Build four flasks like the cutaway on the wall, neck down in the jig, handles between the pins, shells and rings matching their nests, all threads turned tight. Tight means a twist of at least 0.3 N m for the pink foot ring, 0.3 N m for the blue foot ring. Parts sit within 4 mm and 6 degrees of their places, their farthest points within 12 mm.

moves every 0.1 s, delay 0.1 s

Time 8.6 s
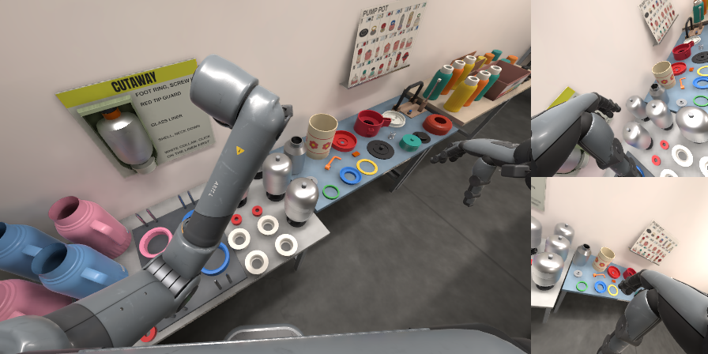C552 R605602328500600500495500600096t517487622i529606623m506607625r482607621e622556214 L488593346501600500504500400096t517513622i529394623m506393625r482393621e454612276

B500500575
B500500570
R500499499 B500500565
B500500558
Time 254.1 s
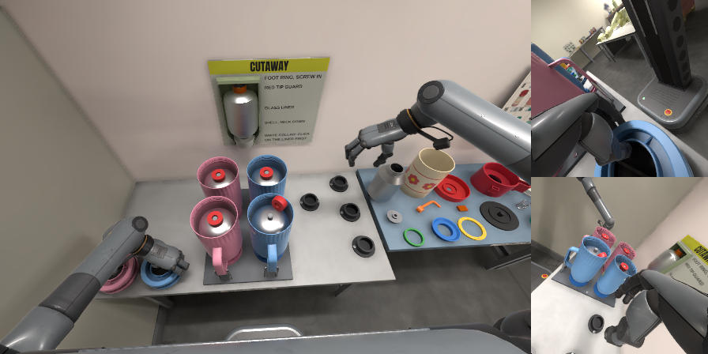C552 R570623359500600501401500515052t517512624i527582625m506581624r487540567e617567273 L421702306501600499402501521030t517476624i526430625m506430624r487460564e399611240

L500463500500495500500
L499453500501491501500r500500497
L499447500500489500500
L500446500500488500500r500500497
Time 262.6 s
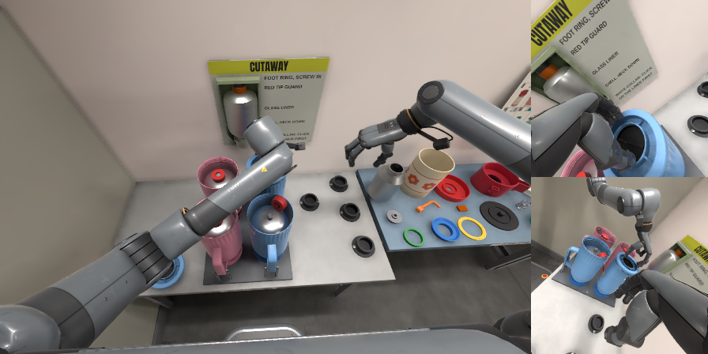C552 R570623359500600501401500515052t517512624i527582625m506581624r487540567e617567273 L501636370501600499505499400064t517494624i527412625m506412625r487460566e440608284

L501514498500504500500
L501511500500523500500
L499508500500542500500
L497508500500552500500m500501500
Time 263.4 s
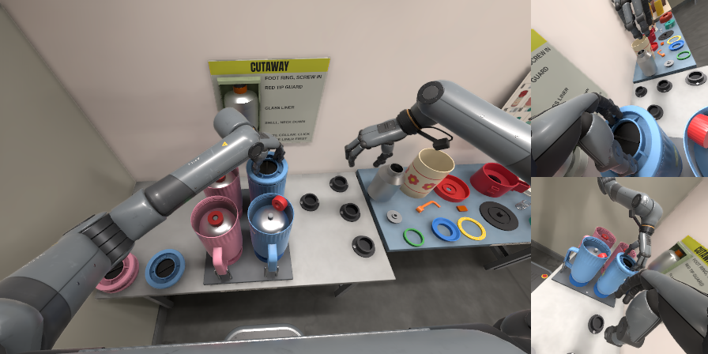C552 R570623359500600501401500515052t517512624i527582625m506581624r487540567e617567274 L502639369498600499417498444070t517499624i527412625m506413625r487460565e424600290

L500507501500554498500r500500503
L501507502500553497500m500494500
L500506502500550498500m500498500
L500499501500533498500
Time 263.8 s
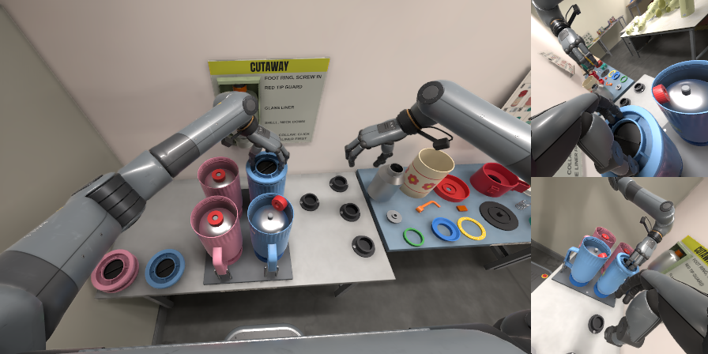C552 R570623359500600501401500515052t517512624i527582625m506581624r487540567e617567274 L501639369498600500402498520075t517501623i528410625m506409625r487460567e431586302

L500492500t500495501
L499490500500486498500t500496500
L499494499500463499500t500499500
L497498498500450499500t500501500
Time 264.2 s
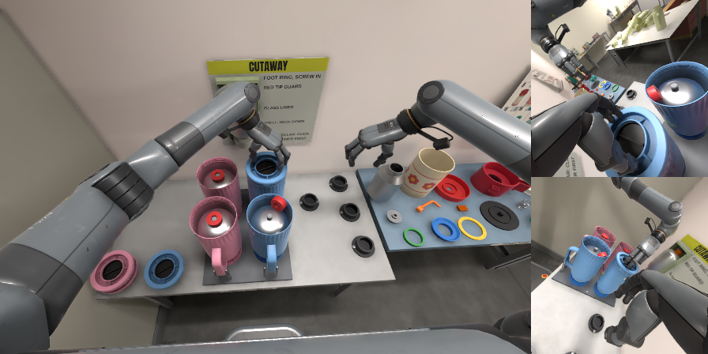C552 R570623359500600501401500515052t517512624i527582625m506581624r487540567e616567272 L501637369499600499403499522071t517496624i528409625m506408625r487460567e435582304

L499499498500447499500
L501500499500446499500
L504500499501446500500
L503500500501447500500e508528478
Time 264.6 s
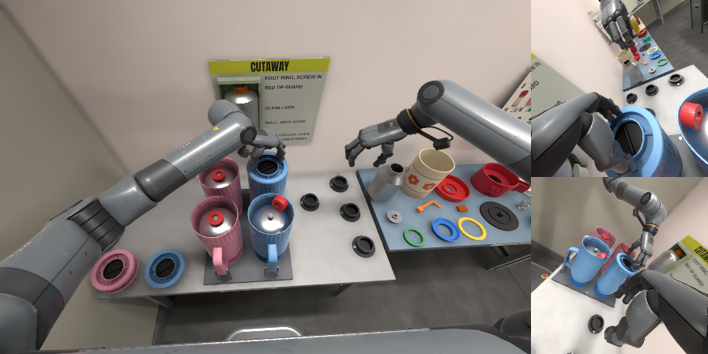C552 R570623359500600501401500515052t517512624i527582625m506581624r487540567e617567273 L501637369500600498416499446072t517498624i528409625m506408625r487460567e421593294

L502500500501447500500
L501500500501446500500
L501500500501445501500e535513497
L501500500500445501500e533499509
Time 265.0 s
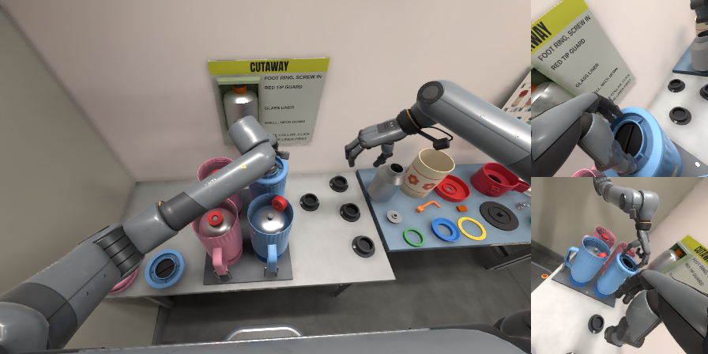C552 R570623359500600501401500515052t517512624i527582625m506581624r487540567e617567273 L502637369501600498480499402072t517498624i528409625m506408625r487460567e428604286

L502500501500447501500e530485519
L500505501501462501500
L499512501e511496505
L499512499500512501500e488502498
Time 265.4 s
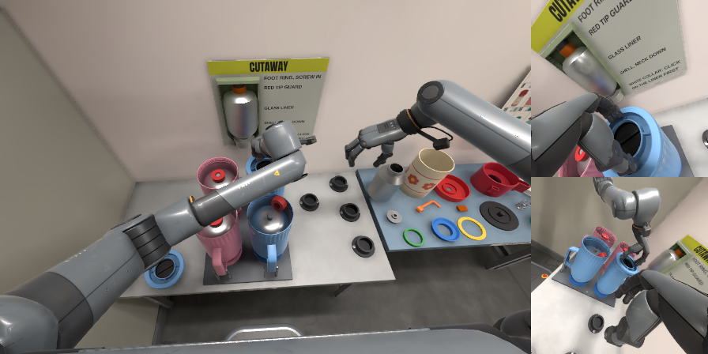C552 R570623359500600501401500515052t517512624i527582625m506581624r487540567e617567273 L501639369502600499543499410072t517498624i528409625m506408625r487460567e440602290

L498507499500537501500e468503494
L496507499500551501500e456499493
L496507500500555501500t500497500e456491497
L498507501501555501500t500496500e461484502
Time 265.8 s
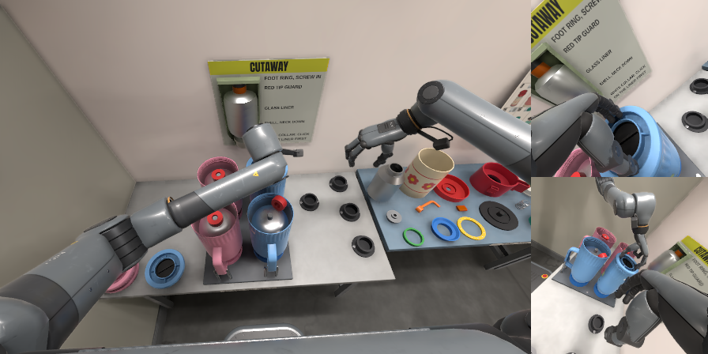C552 R570623359500600501401500515052t517512624i527582625m506581624r487540567e617567274 L502639369501600498489498401075t517501623i528409625m506408625r487460567e430602290

L499507501501555500500t500495500
L499506501501553500500
L498507501501551499500t500494501
L498507502501550499500t500494501
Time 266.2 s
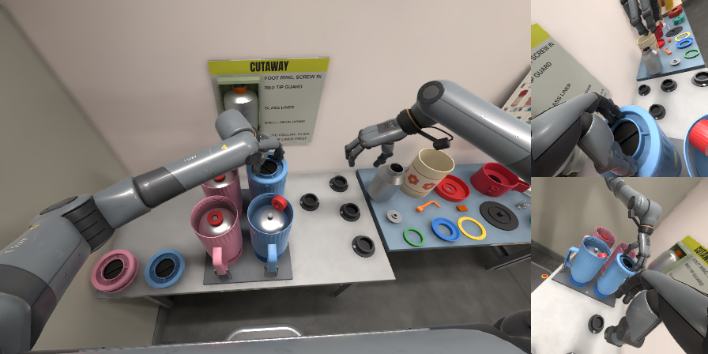C552 R570623359500600501401500515052t517512624i527582625m506581624r487540567e617567274 L502640369499600498422498438075t517500623i528409625m506408625r487460567e417591294

L498507502501550499500t500493501
L500506502500550498500t500492501
L500506502500550497500
L501504501500546497500t501492501
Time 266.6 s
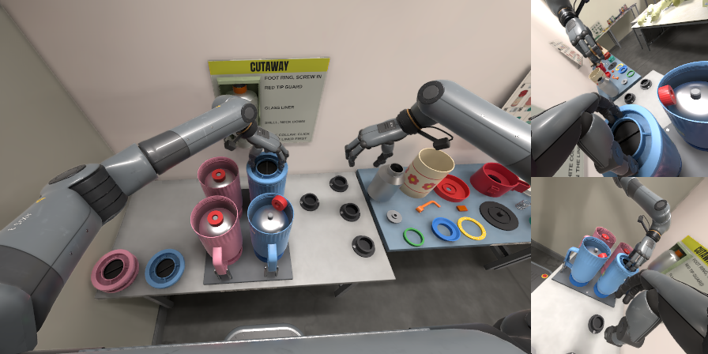C552 R570623359500600501401500515052t517512624i527582625m506581624r487540567e617567274 L501640369497600499400498507075t516500623i528409625m506408625r487460567e425581303

L501497499499528497500t501491501
L501491499499505498500
L500491500500478499500t500498500
L498495499501459499500t500504500
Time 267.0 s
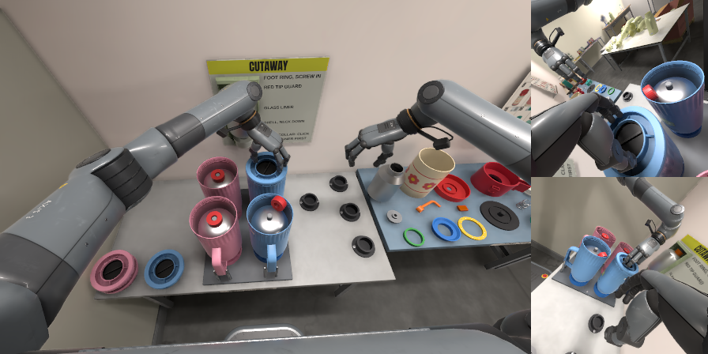C552 R570623359500600501401500515052t517512624i527582625m506581624r487540567e616567272 L501638369499600499405499532067t517492624i528409625m506408625r487460567e435576306

L498498498501452499500t499505500
L499499498501452499500e461507483
L502500499500453499500
L504500500500454499500
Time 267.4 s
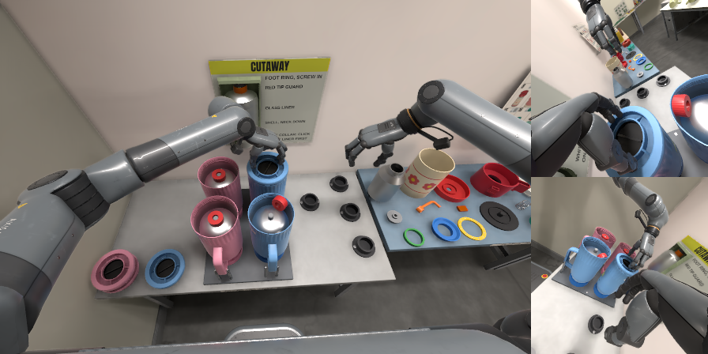C552 R570622359500600501401500515052t517512624i527582625m506581624r487540567e618567273 L501637369499600499407498464071t517497624i528409625m506408625r487460567e418581300

L503500499501452499500
L501500499501449500500
L500500500501447500500
L501499501501446500500
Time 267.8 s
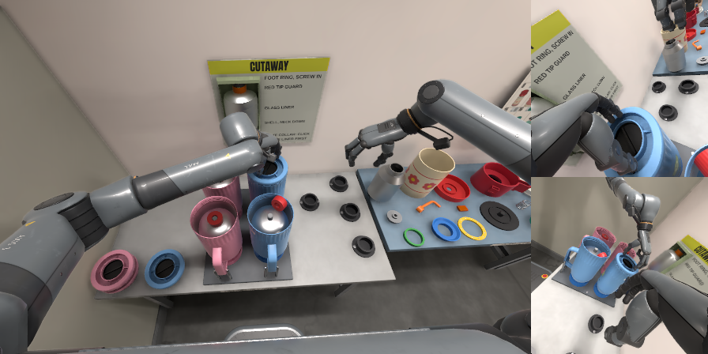C552 R570623359500600501401500515052t517512624i527582625m506581624r487540567e617567273 L501637368500600498456498410072t517497624i528409625m506408625r487460567e416589294

L501500501501445501500
L501501501500445501500e548510504
L501500500500456501500
L500499499500477501500
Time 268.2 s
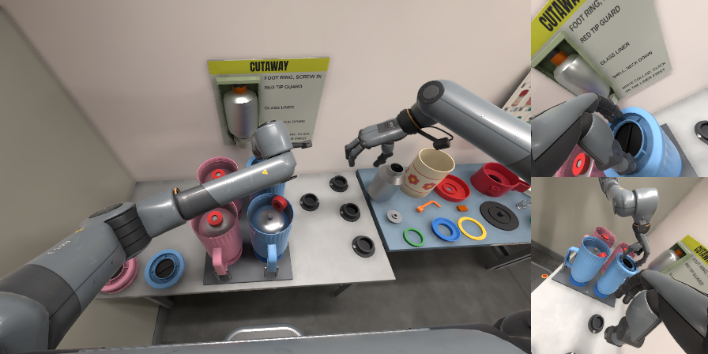C552 R570623359500600501401500515052t517512624i527582625m506581624r487540567e617567273 L501637369502600499533498406072t517497624i528409625m506408625r487460567e432597293

hold
hold
hold
L501500500
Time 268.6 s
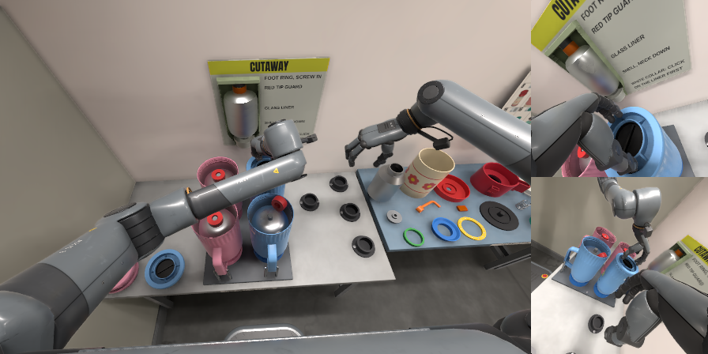C552 R570623359500600501401500515052t517512624i527582625m506581624r487540567e617567273 L501637369501600499544499410072t517497624i528409625m506408625r487460567e438598294

hold
L501504500
L499512500
L499514500500510500500
